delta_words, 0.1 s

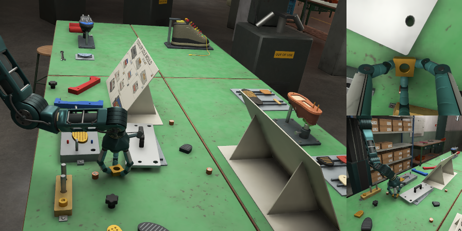R -124 727 1012, 0 100 0, 8 0 -100, 40, tips 0 -31 152, 29 17 152, -18 10 149. Base. Camera 746, 5 44 90, 99 -11 0

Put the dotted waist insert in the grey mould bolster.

R left 1 up 12 away 4 tipright 1 close 15t500514495i480487491m505498498 B500500500
